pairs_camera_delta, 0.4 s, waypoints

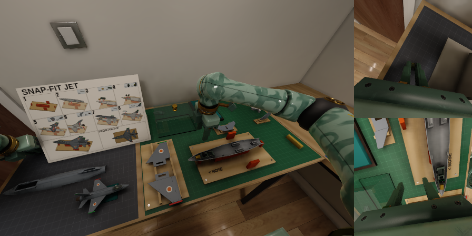R 104 59 517, 0 73 68, 26 66 -71, 49. L -601 141 527, -24 37 90, 85 -35 38, 12. Base. Camera 1288, 0 -73 -68

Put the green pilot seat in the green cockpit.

R: position x=+0 y=+0 z=+0 rotation rx=-0.2 ry=-0.4 rz=-0.2 | L: position x=+0 y=-12 z=-12 rotation rx=+0.4 ry=-0.3 rz=-0.5 grip=-3 | base forward=+0 left=+0 turn_left=+0.0
